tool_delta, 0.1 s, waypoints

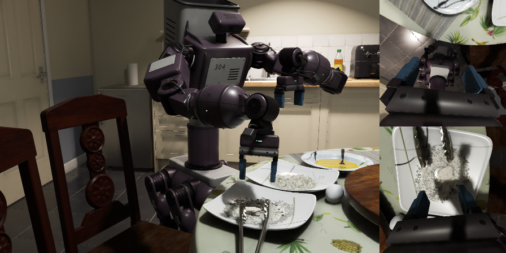R 166 300 856, -10 95 -30, -96 -2 27, 64. L 377 185 1352, 0 100 0, -84 0 -55, 94. Camera 391, 0 19 98, 100 2 0

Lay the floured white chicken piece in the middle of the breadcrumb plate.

R512509547502500493500 L500500499
